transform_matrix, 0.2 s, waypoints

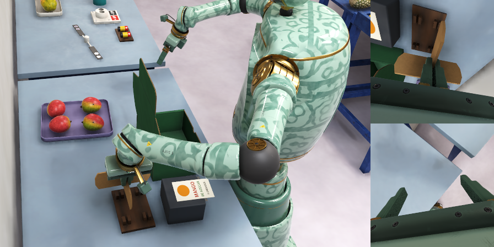R 482 -325 919, 37 -7 -93, -17 -99 0, 110. L 398 452 970, 17 -29 -94, 86 51 0, 3. Base. Camera 147 1216 1822, 11 -77 -62, -97 -21 9
right matrix: 0.915 -0.167 0.368 0.482 -0.154 -0.986 -0.065 -0.325 0.374 0.003 -0.927 0.919; gripper: 0.110
left matrix: -0.477 0.863 0.168 0.398 0.812 0.506 -0.291 0.452 -0.336 -0.003 -0.942 0.970; gripper: 0.003
base: 0.000 0.000 0.000

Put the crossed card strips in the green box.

right matrix: 0.914 -0.167 0.370 0.482 -0.153 -0.986 -0.066 -0.325 0.375 0.004 -0.927 0.918
left matrix: -0.477 0.863 0.169 0.398 0.812 0.506 -0.291 0.452 -0.336 -0.002 -0.942 0.970; gripper: 0.000
base: 0.000 -0.009 0.036
